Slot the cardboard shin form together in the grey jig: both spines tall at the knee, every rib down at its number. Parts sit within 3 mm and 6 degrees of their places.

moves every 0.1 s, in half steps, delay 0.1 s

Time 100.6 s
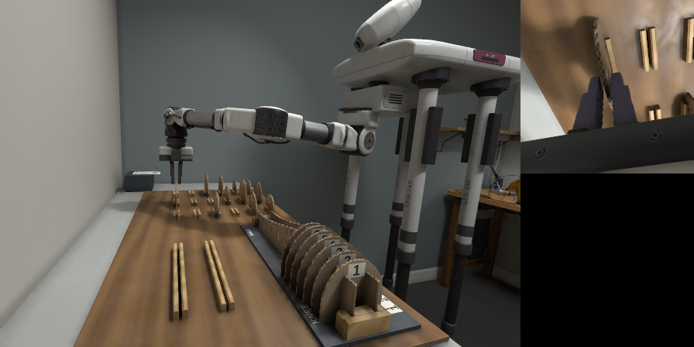C509 R426551479500600500595500531003e506496437

hold
hold
hold
R500496500
R500474500
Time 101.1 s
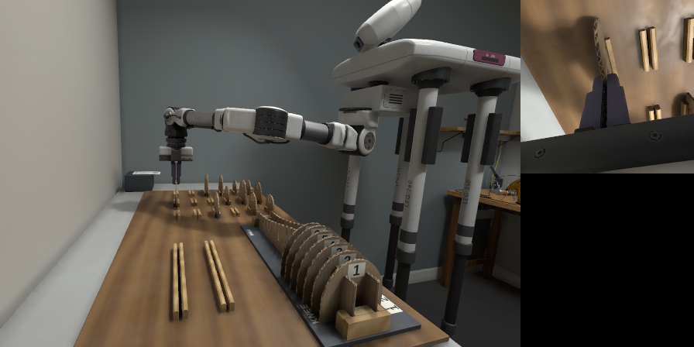C509 R426551479500600500595500531003e506496437

R502444498
R511416490500496500500
R523406476500492500500
R549428448500486500500
R573460422500478500500
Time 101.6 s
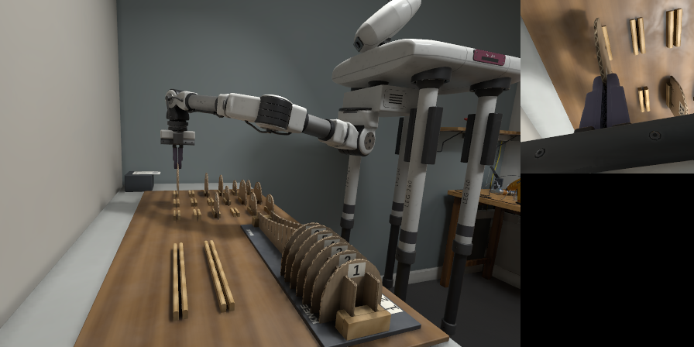C509 R431533475499600500593501536003e510487432

R590484403500466500500e586494398
R598488398500460498500
R601492394502454498500
R603490393502450498500
R603490393502446498500
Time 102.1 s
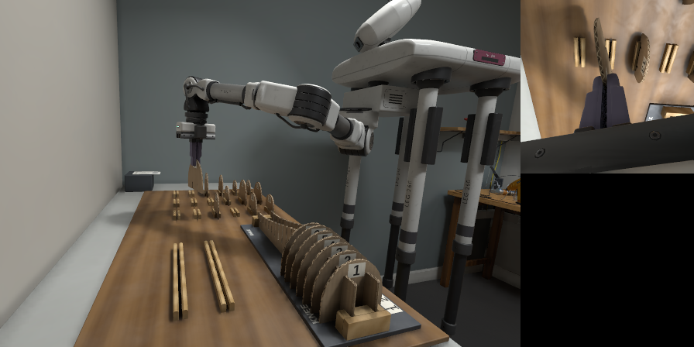C509 R454530449499600500576501565003e534485408

R603490393500444498500
R603492393500442498500
R601490392500440500500
R601490394500440500500
R601490394500442498500
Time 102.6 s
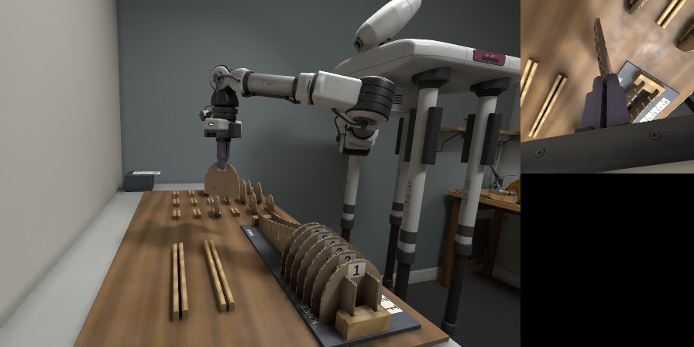C509 R480527423499600500535501594003e565483396

R601488394500444498500
R599488394500446500500
R601490394500450500500
R601490394502452498500
R599490396502458498500
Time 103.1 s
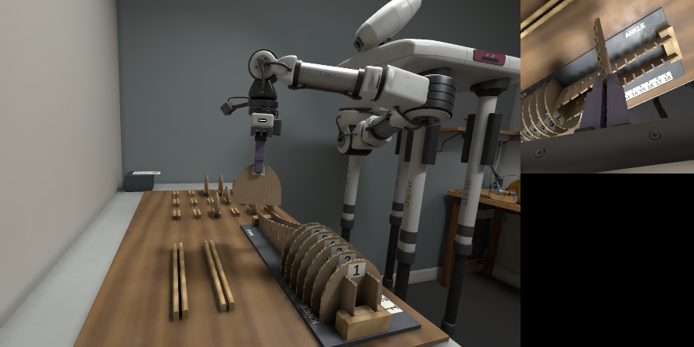C509 R505525396499600500490500599003e594481395

R594492401500464500500
R582498413498474500500
R568504427498482500500e550512511
R545512451500490498500e531516505
R528516469
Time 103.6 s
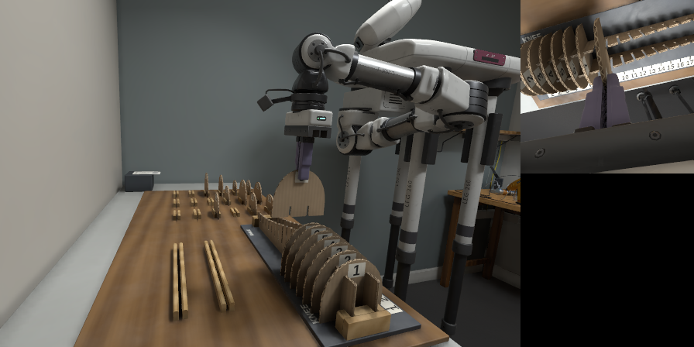C509 R524525376499600500469500595003e610484398

R512512488
R503506495
hold
hold
hold
R500508502
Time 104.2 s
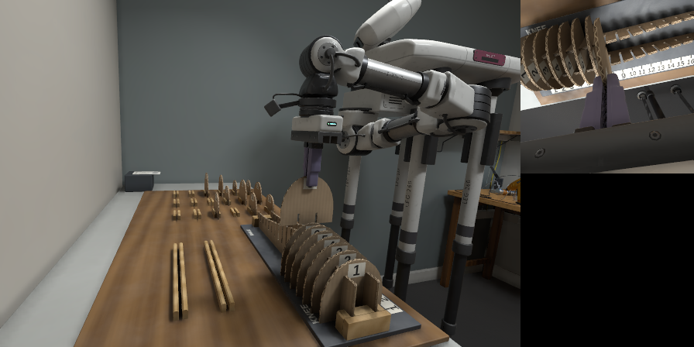C509 R526526375500600500469500595003e611485398

R500516502498502498500
R500524500
R500524500
R500528500
R500532500
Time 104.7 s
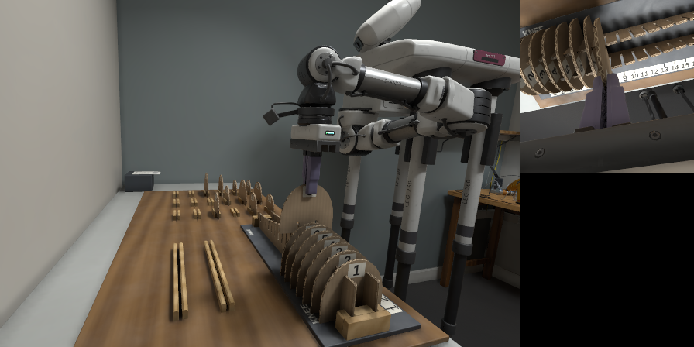C509 R526531375501600499469501595003e611487397

R500542500
R500552500
R500558500
R500560502
R500554502
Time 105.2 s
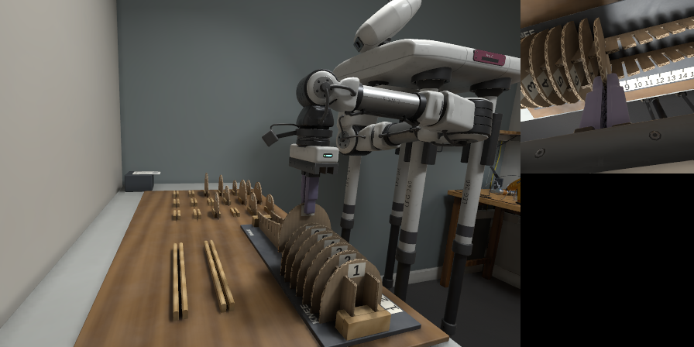C509 R526543375501600499469502595003e612492397

R500546500
R500534500
R500526502
R500516502
hold
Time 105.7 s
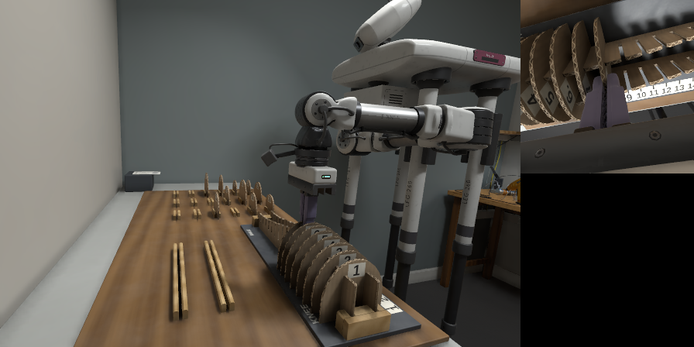C509 R526549375501600498469502595003e613495396

hold
R500504500
R500500500502500502511
hold
R500500502500500500500
hold
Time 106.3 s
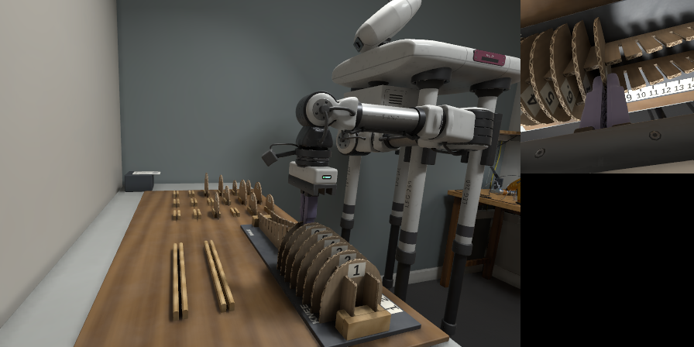C509 R526549375500600499469501595003e613495396

hold
hold
R500496500
R500474500
R500446500
R498412502
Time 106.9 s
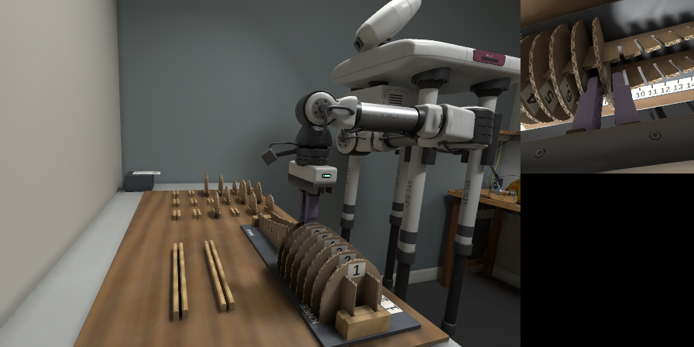C509 R526546375500600499469501595014e613493397

R495392509500502500500
R486400524500504500500
R475428546500508500500
R457468577500516500500
R445496602502524500500
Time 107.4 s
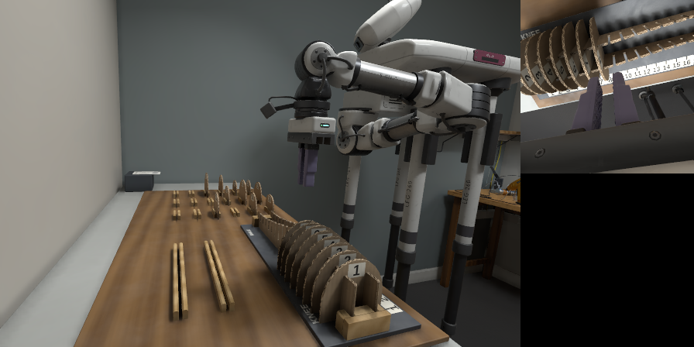C509 R522525381500600499473501596014e608482398

R437512615502530500500
R434514621502532500500e433504484
R432514622500536500500
R434514621500540500500
R434514621500542500500
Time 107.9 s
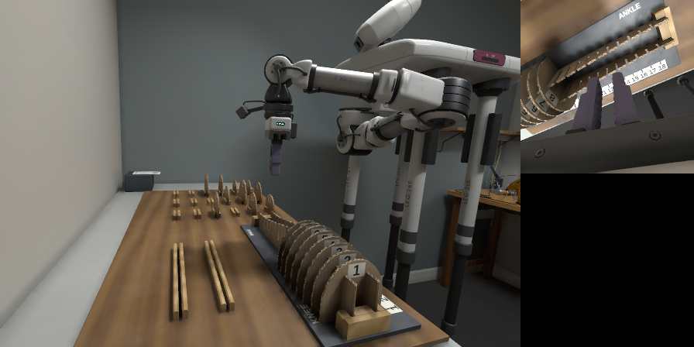C509 R506527410500600499500501600014e591482394

R434514623502544500500
R434514623502546500500
R434514621502546500500
R434514621500546502500
R432514622500548502500
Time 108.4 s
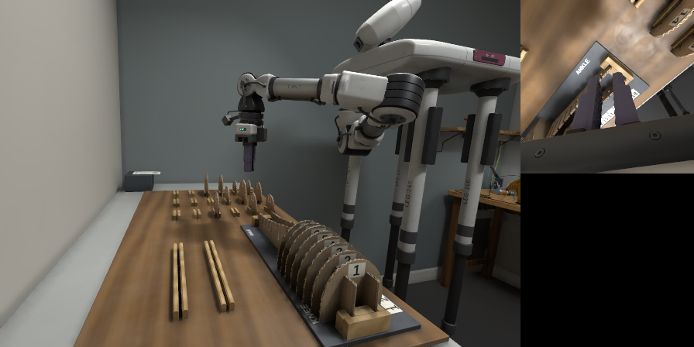C509 R489531441501600499538501592014e563481397

R432514622500548502500
R434512621502546500500
R434512621502546500500
R434514621502544500500
R434514621500542502500
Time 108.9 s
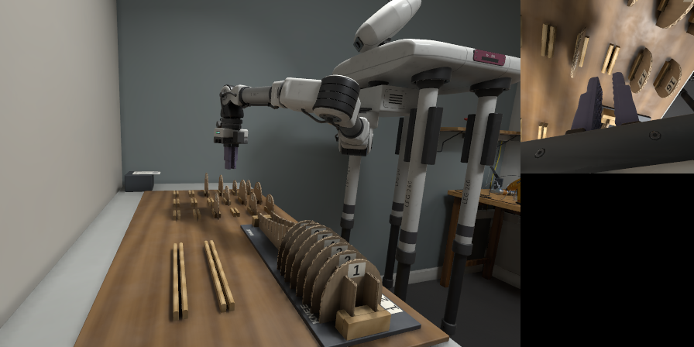C509 R473534471500600499572500570014e533482410

R434514621500540502500
R432514622500538502500
R431514620502536502500
R433514617502530502500
R438516611500526502500
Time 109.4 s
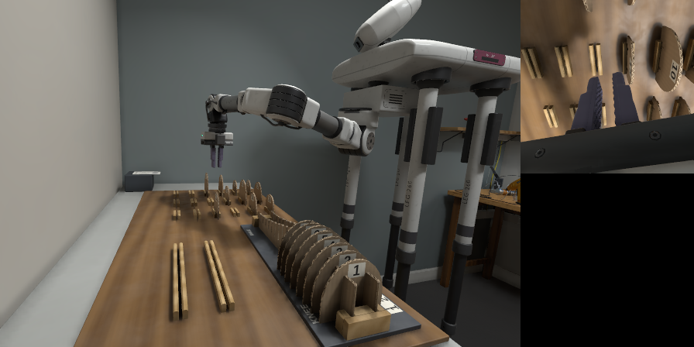C509 R456538502500600500591500542014e509485434

R448518597500518502500
R457522577500512502500
R469522549
R482520527
R492512511
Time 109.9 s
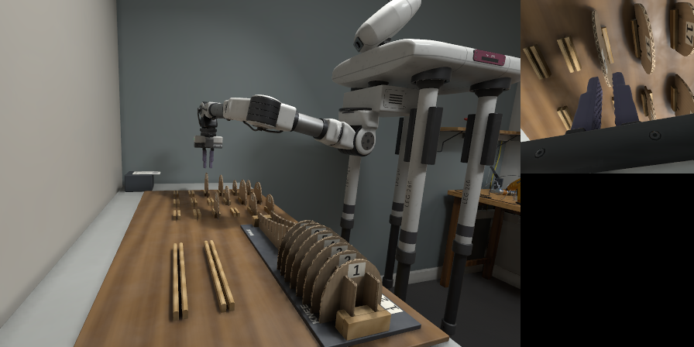C509 R445543522500600500595500531014e500489451

hold
hold
hold
R500516498
R500530498500500498500
R500538498
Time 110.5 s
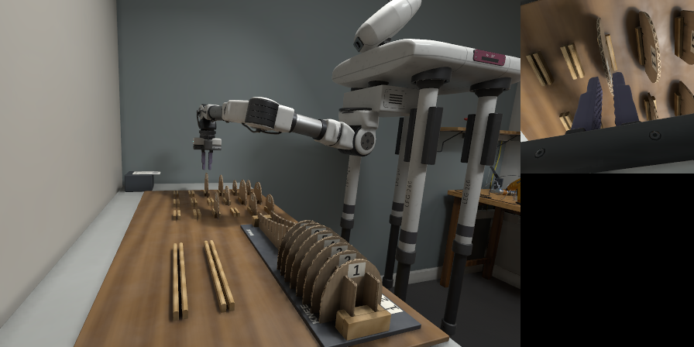C509 R444545522499600500595501531014e500490451

R500532500
R502524502
R502516500500500500486
R500508500
hold
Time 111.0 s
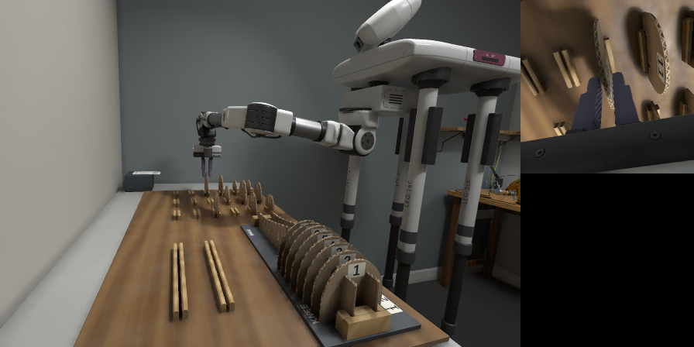C509 R445552522500600500595500531014e499493451

hold
hold
hold
R500496500
R500474500
R502448498
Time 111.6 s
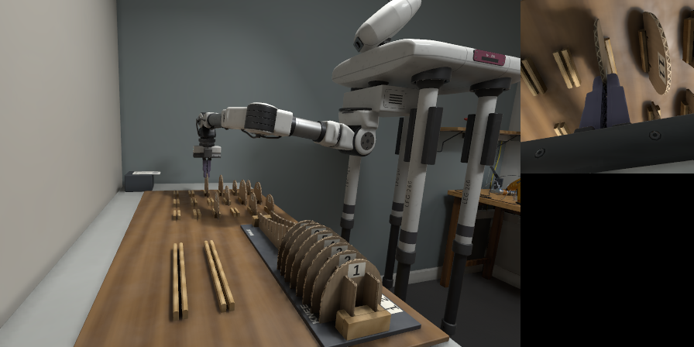C509 R445550522500600500595500531003e499492451

R508426485500496502500
R519422465500492500500e519470467
R536440432500486500500e536474432
R554466403500480498500
R563484385500472498500
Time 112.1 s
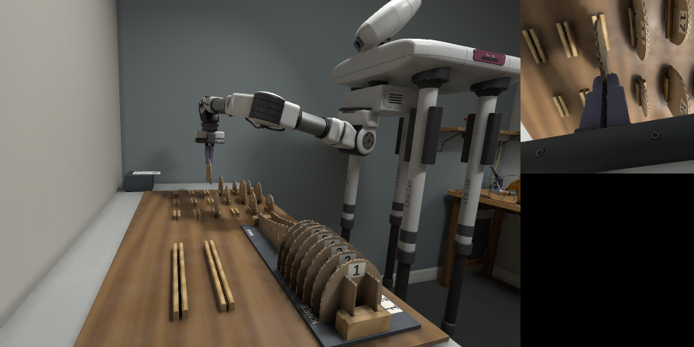C509 R451535510499600500592501539003e506485439

R567486381500466498500
R569486380500462498500
R568486378500460498500
R568486378500456498500
R568486378500454498500
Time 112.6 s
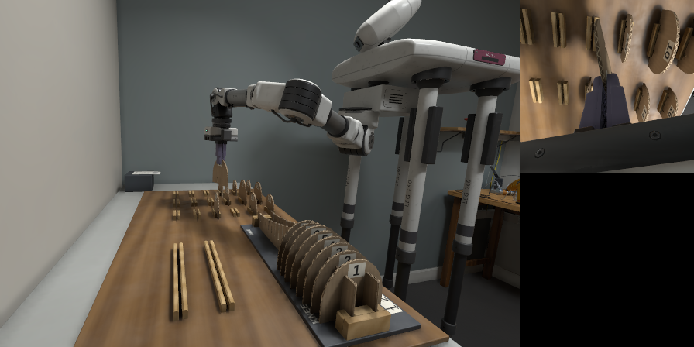C509 R468532481500600500575500567003e528481414

R568486378500454498500
R568486378500452500500
R566486379500450500500e621500445
R567486381500450498500
R567488381500452498500
